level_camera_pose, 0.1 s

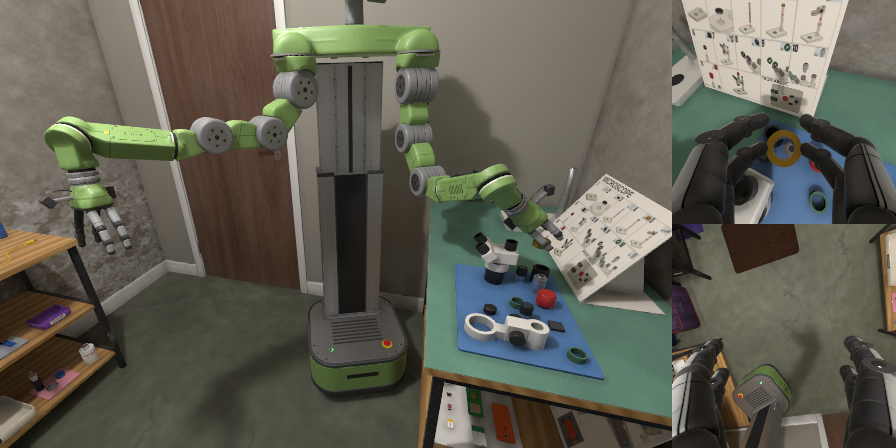R -588 352 684, 4 99 -14, -87 11 49, 126, tips 18 -74 147, 18 74 147, -18 74 147, -18 -74 147. L 557 399 751, 74 65 15, 9 12 -99, 31, tips 18 24 146, 18 -24 147, -18 -26 147, -18 26 147. Base. Camera 1348, -1 42 91, 100 3 0
R353588421504599486413511549126t500500500i500500500m500500500r500500500 L639600438574565515509512401031t500500500i500500500m500500500r500500500 B500500500

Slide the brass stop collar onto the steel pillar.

L650593448574564521515514402031m500511497r500488497
